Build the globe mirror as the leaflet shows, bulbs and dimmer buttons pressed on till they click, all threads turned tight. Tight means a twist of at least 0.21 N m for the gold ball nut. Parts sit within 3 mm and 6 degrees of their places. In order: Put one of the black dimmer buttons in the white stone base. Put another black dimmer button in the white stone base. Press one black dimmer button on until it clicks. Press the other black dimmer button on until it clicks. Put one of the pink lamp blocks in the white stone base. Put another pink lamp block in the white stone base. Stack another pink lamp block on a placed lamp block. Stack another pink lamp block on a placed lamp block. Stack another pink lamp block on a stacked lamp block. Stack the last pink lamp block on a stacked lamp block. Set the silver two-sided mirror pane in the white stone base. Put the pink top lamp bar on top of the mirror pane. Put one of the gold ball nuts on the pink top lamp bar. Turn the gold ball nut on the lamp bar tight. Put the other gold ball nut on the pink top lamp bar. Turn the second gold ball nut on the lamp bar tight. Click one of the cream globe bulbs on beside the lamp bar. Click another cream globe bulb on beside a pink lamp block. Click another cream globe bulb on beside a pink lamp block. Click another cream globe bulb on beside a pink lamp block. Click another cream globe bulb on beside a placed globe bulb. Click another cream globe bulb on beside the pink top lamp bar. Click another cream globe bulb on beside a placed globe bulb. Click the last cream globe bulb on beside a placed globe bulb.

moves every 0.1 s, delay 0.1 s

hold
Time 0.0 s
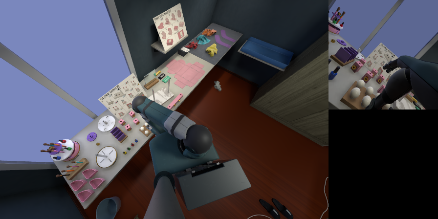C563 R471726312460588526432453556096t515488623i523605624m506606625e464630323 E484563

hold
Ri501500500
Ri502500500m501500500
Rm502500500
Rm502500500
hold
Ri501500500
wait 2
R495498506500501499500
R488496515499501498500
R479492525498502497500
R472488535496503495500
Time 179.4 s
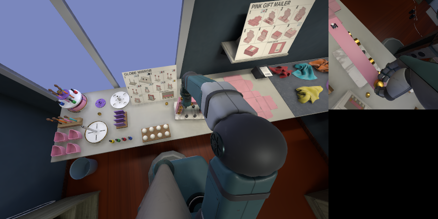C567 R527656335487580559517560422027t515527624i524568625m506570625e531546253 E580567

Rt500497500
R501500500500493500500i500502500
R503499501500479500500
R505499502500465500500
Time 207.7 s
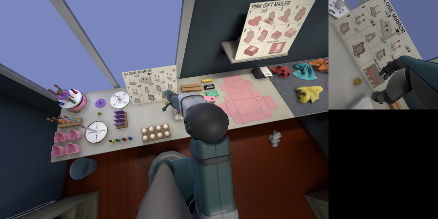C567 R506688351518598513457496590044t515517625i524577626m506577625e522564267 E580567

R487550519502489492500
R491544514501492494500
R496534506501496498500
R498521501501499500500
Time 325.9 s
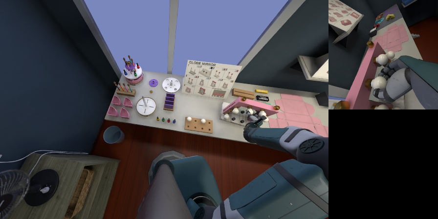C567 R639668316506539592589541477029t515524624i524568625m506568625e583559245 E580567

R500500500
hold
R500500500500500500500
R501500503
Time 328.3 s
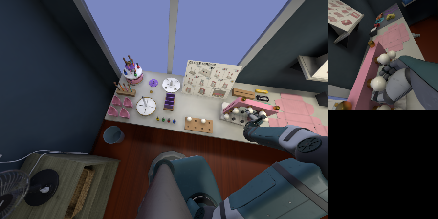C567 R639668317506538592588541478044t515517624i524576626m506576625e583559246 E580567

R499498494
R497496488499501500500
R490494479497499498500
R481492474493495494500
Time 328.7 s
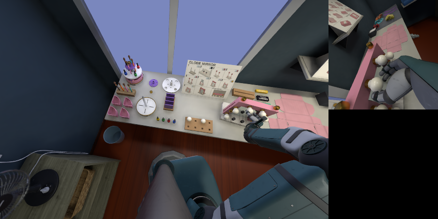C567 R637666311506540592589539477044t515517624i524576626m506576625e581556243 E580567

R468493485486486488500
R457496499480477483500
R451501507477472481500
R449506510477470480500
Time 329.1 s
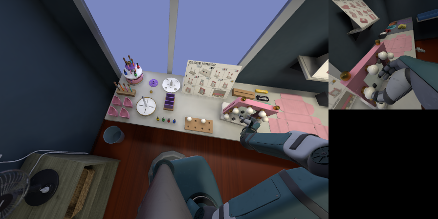C567 R623665307494559580598517494044t515517624i524576626m506576625e577550241 E580567

R448510511479469480500
R448514511480468479500
R449517511481467479500
R449519511482467479500
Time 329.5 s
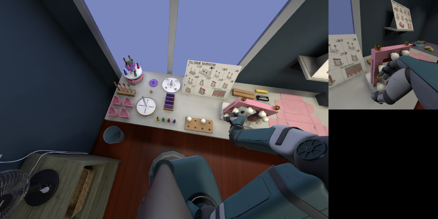C567 R601671310486584552591491539044t515517624i524576626m506576625e569548244 E580567

R448520510484467479500
R448520510485466479500
R449521510486466479500
R449521509488465478500
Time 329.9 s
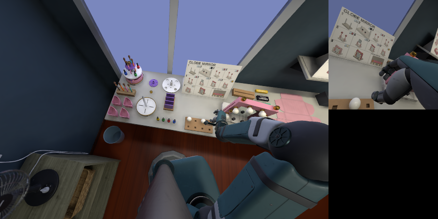C567 R577682312499597522549481585044t515517624i524576626m506576625e559551254 E580567

R449521508489465478500
R449521508490465478500
R449522507492464478500
R450522506493465479500
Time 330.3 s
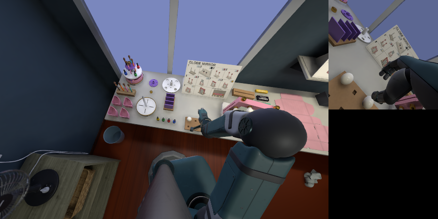C567 R557691315524596514491487599044t515517624i524576626m506576625e548557262 E580567

R457523505494469482500
R467525504496475485500
R483524504498486491500
R496521503
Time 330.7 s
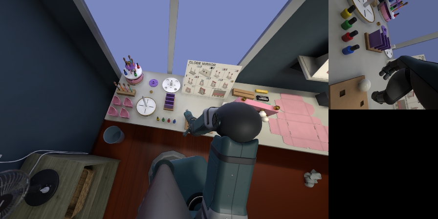C567 R545700316539590519456500590044t515517624i524576626m506576625e540563267 E580567

R500512502
hold
hold
hold
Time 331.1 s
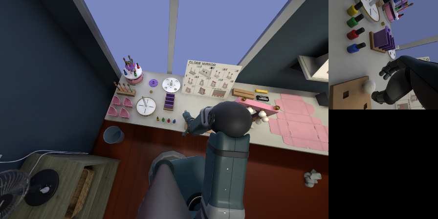C567 R545704317539590520455500589044t515517624i524576626m506576625e540568270 E580567

R503508501500501500500
R505516502
R505519502500501500500
R505518502500501500500
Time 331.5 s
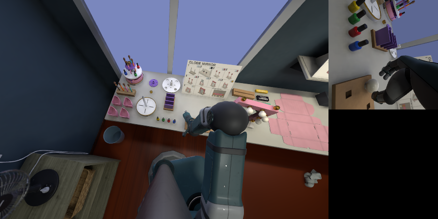C567 R546710318540590519456500590044t515517624i524576626m506576625e541573273 E580567

R505516501500501500500
R504513502500501500500
R502508501
hold
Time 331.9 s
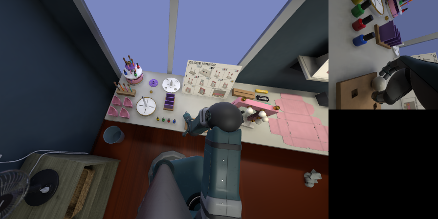C567 R548716319540590518457500591044t515517624i524576626m506576625e542579275 E580567

hold
hold
Rt500505500i500494500m500496500
hold
Rt500505500i500494500m500496500
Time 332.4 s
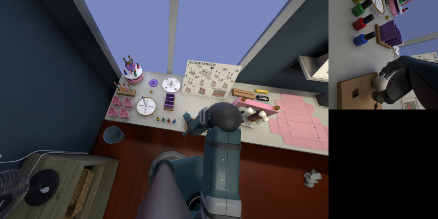C567 R548716319540590519457500591039t515519624i524573626m506574625e542579275 E580567

Rt500504500i500494500m500496500
Rt500504500i500494500m500496500
Rt500499500i500500499m500496500
Rm500496500
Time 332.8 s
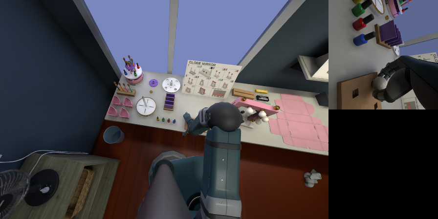C567 R548715319540590519457500590032t515522625i524568626m506569625e542579275 E580567

Rt501504499i499496499m500499500
Rt501512498i499492499m500498499
hold
R500494500t501512498m500497499
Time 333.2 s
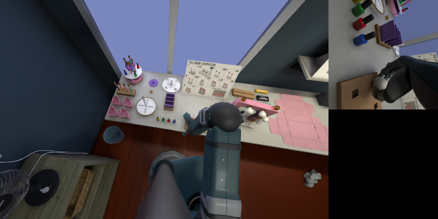C567 R548715319540590519457500590030t515523624i524567625m506568625e542579275 E580567

R501484500t501512498i499493499m500496499
R502474499501502502500
R506465499501506504500t501512497i499492498
R515468499502514509500t501513497
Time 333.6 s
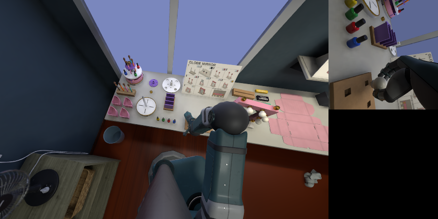C567 R549707318539590518460499592029t515523624i524567626m506568625e542573273 E580567

R527480497504525517500
R536491495506533523500m500495498
R539496495507536524500t502514497
R540497494508536524500t502515497i498491498
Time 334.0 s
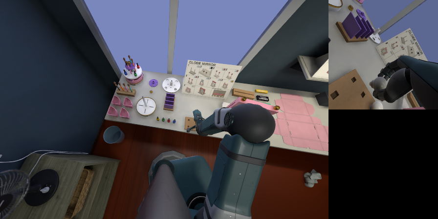C567 R562699317515598513508486599029t514523624i524567626m506568625e552565266 E580567

R540497492509536524500
R540498491510536524500t502516496m500494498
R540499491512535524500
R540499491513535523500i499490497
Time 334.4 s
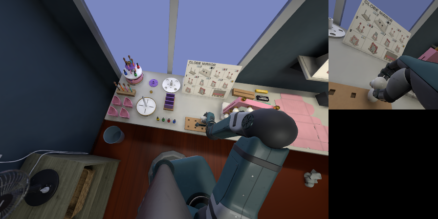C567 R577698314488595527563486576029t515523624i524567626m506568625e563566264 E580567

R540499491514535523500
R540499490515534524500
R539499489516534523500
R539500489517533523500
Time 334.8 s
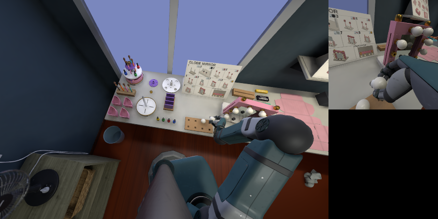C567 R592698312477582553592501538029t514523624i524567625m506567625e571568261 E580567

R539500489517533523500
R539500490518533523500
R539500490520533523500
R537500494519530521500
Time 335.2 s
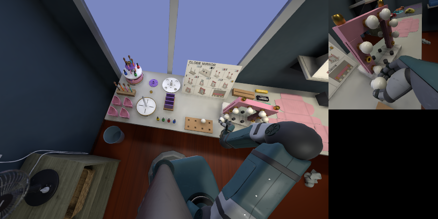C567 R610696309489553584593536490029t514523624i524567625m506567625e582573258 E580567

R533501502517525519500
R526500510512517514500
R517500516505508507500
R509499514501502503500
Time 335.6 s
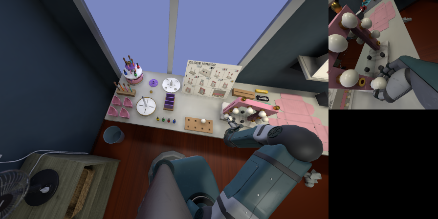C567 R621696313502536593578557476029t514523624i524567625m506567625e584576257 E580567

R503499507
hold
hold
R503500504499497496500t503516496m500495498
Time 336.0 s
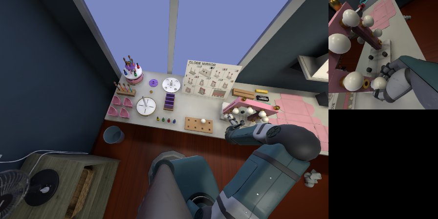C567 R623696316502536593577559476029t514523624i524567625m506567625e584577258 E580567

R505500509498495493500
R505500511498496495500
R503500509
R502500505
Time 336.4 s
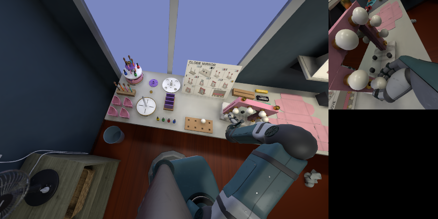C567 R624696320499538593582553479029t515523624i524567625m507567624e584578258 E580567

R501500501500500500500
R500500500
hold
hold
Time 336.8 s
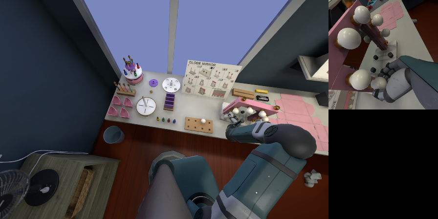C567 R624696321499538593582553479029t515523624i524567625m507567624e584579258 E580567

R501500502
R502500505
R502500506
R502500505500500501500
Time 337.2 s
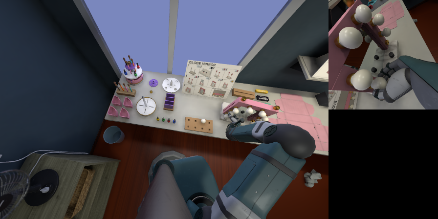C567 R625696322499538593582553479029t515523624i524566625m507567624e584579259 E580567

hold
hold
R501500500
R500500497500500499500
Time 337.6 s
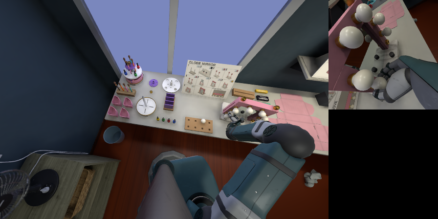C567 R625696323499538593582554479029t515523624i524566625m507567624e584579259 E580567

R500500497
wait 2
Rt501508499i499495499m500498500
Rt500499500i500499500m500499500
Rt500498500i500502500m500502500
Rt500496500i500504500m500504500
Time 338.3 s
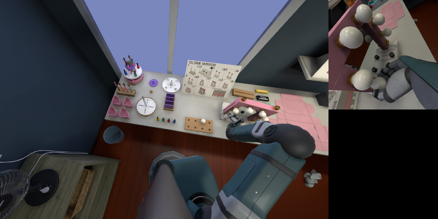C567 R625696322499538593582553479030t515522624i525567626m507568625e584579259 E580567

Rt500495500i500509500m500507500
Rt500496500i499508500m500506500
Rt500499500i499504500
hold
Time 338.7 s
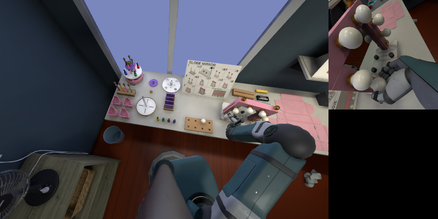C567 R625696322499538593582553479042t515517624i525575626m507574625e584579259 E580567

hold
Rm500501501
R499499496
R499497490500501500500
R495493481498499498500
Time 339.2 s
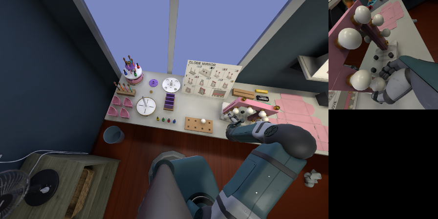C567 R625696320499538593582553479044t515517624i524576626m507576626e584579258 E580567

R490489473495495493500
R484485477490488487500
R477485490484479480500
R473487500480472476500
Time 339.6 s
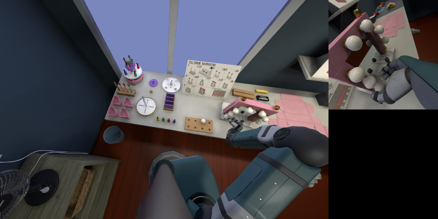C567 R619691311494549587591538485044t515517624i524576626m507576626e584572255 E580567

R472490503480471474500
R472494504481470474500
R471499504481470474500
R471502504481470474500
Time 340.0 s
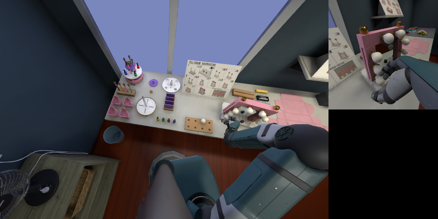C567 R607688311485576563597500523044t515517624i524576626m507576626e578565254 E580567

R470504504482469474500
R469506504483469474500
R469507504484469473500
R470507503485469473500
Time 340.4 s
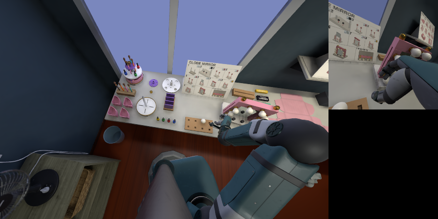C567 R595691310497593536571476566044t515517624i524576626m507576626e572563257 E580567

R470508503486469473500
R469508502486469472500
R469508501487468472500
R469509501488468472500
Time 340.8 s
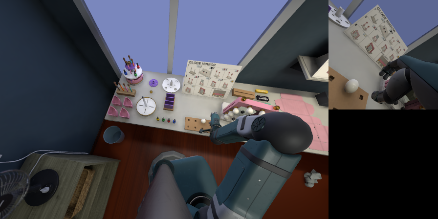C567 R584694310525594521520474594044t515517624i524576626m507576626e565564261 E580567

R469510500489469472500
R472511500491470472500
R476515500492472474500
R486518502494480481500
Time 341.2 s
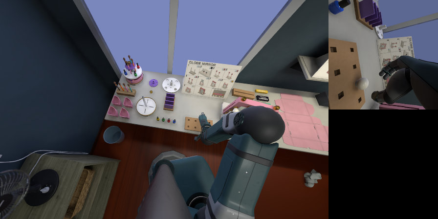C567 R573699310553580526467491594044t515517624i524576626m507576626e557567267 E580567

R498520504497492491500
R504515503
R503507501
hold
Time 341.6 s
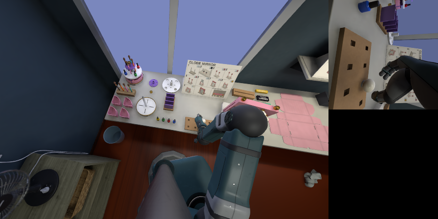C567 R572706312560574530456500590044t515517624i524576626m507576626e555575271 E580567

hold
hold
R504507503
R507514506500501500500
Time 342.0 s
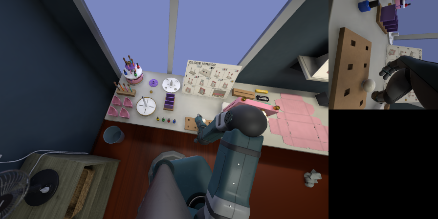C567 R572706312560574530456500590044t515517624i524576626m507576626e556576272 E580567

R509517506500502500500
R509517505
R507515503500501500500
R506512503501501500500
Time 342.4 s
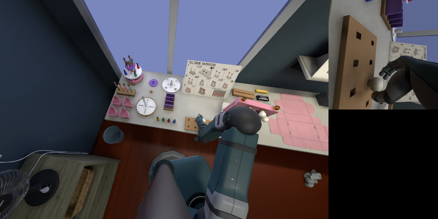C567 R576713315561574528458500591044t515517624i524576626m507576626e558583274 E580567

R504507502
R501502500500500500500
hold
hold
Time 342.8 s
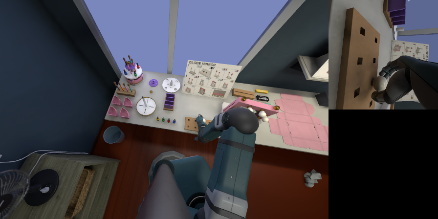C567 R577716315561574528459500591044t515517624i524576626m507576626e559586274 E580567

Rt500505500i500494500m500494500
hold
Rt500505500i500494500m500494500
Rt500504500i500494500m500494500
Rt500501500i500494500m500494500
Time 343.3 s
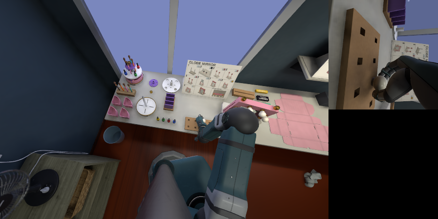C567 R577716315561574528459500591033t515522625i524570626m507570626e559586274 E580567

Ri500498499m500499499
Rt501508499i499497499m500498499
Rt501515497i499495499m499496498
R500498500t501518495i499493498m499493497
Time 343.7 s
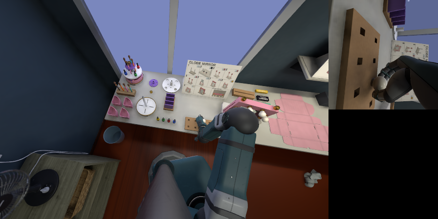C567 R577716315561574528459500591031t515521625i524568625m507568625e559586274 E580567

R500489500t501516496i499492498
R501478500500501501500t501516496i499490497m500492497
R506469499501504503500m500492498
R514465496502509507500t501511498i499493499m500494499
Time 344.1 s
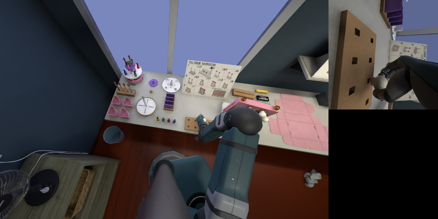C567 R577711315561574528459500591028t515524624i524568625m506567625e559581273 E580567

R530475494505519515500m500495499
R545488491509529522500
R554495489511534525500i499493498
R556498487512535526500t501513497
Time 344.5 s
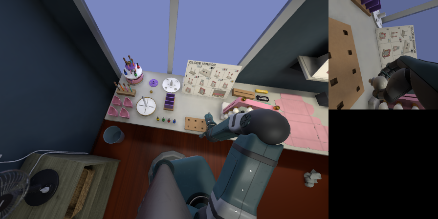C567 R591701312547587517494484599029t515523624i524568626m506567625e569570264 E580567

R556499486514535525500t501515497i499492498m500494498
R556500485516535524500t501516496i499491498m500493497
R557503484517535523500t501517496
R557505483518535523500
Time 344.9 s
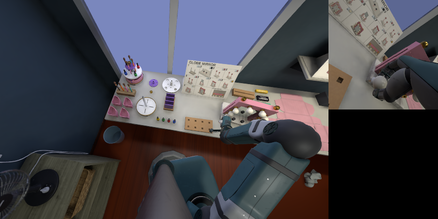C567 R611701307523596517546474585028t515523624i524567626m506567625e579571258 E580567

R557506482519535522500m500493498
R557508482520535521500
R557510482521534520500
R556511482522533519500
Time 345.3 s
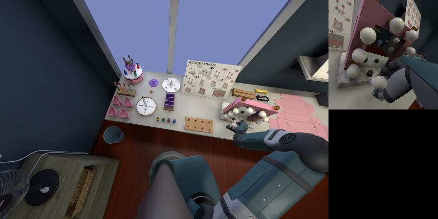C567 R635704302503593537589480541028t515523624i524567626m507567625e592577251 E580567

R555512481523533518500
R554513482523532517500
R549512490520527516500
R541510499516521514500
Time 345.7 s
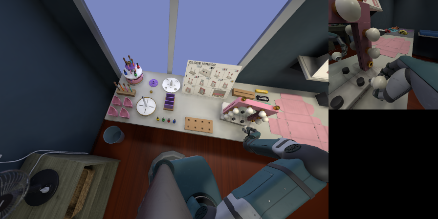C567 R661709296505573568598507484028t515523624i524567626m507567625e603590243 E580567

R528506509510512509500
R515502515504504505500
R506500511
Rt500512497i499493498m500495498
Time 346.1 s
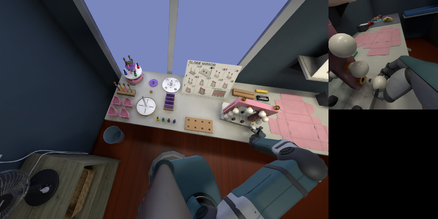C567 R671711301508566575593522471028t515523624i524567626m507567625e604595244 E580567

hold
hold
R501501505
R502502510500499500500
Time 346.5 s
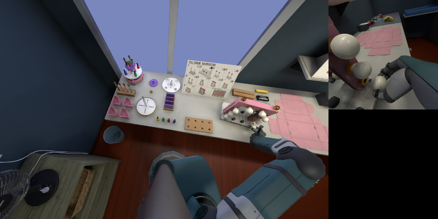C567 R672710302507566575593522471029t515523624i524567625m507567625e604595244 E580567

R503502511
R503501509500499500500
hold
R500499501
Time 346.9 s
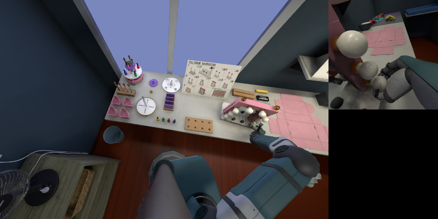C567 R673711306506566575594522473029t515523624i524567625m507567625e604598245 E580567

Rt502513498m500496499
hold
hold
R501500503500500501500
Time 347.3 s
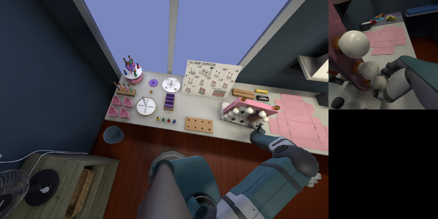C567 R673711306506566575594522473029t515523625i524567625m507567625e604598245 E580567

R502500505
R502500506500500501500
R502500505
Rt502514497m500495499
